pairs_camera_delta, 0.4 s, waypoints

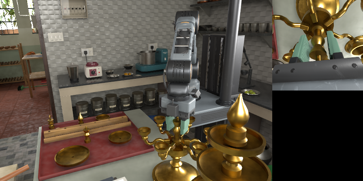R 137 122 700, 3 95 30, 80 16 -58, 39. Base. Camera 528, -3 -95 -31

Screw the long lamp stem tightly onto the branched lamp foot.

position x=+0 y=+0 z=+0 rotation rx=-0.1 ry=-5.9 rz=-2.0 grip=-39
